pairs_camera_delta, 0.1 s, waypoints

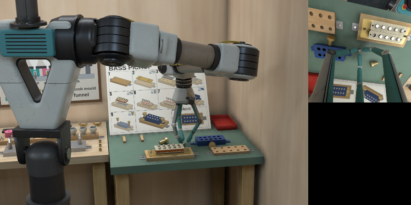R 112 137 1784, 2 96 27, -97 -4 23, 18, tips 0 -15 199, 14 7 200, -13 8 200. Base. Camera 653, -3 -96 -27

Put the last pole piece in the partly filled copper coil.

position x=+0 y=+13 z=+4 rotation rx=+0.0 ry=-0.3 rz=-0.6 grip=-1 thumb thumb_x=+0 thumb_y=+0 thumb_z=+0 index index_x=+0 index_y=+0 index_z=+0 middle middle_x=+0 middle_y=+0 middle_z=+0 | base forward=+0 left=+0 turn_left=+0.0
